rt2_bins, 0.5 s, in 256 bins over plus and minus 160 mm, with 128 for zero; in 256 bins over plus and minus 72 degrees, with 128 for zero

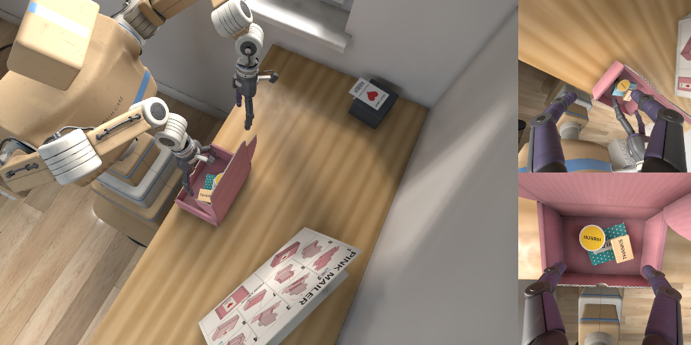R 391 -2 98, 24 -1 -97, 1 -100 1, 118, tips 0 -68 146, 0 67 147. L 430 188 194, 7 -33 -94, 67 -69 29, 83, tips 0 48 146, 0 -51 147. Base. Camera 721 -277 1152, -16 32 -93, 88 47 1

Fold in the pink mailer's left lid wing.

0 128 128 128 128 128 128 17 128 128 128 128 128 128 155 131 140 116 148 163 110 128 126 128 128 133 128 128 128 128
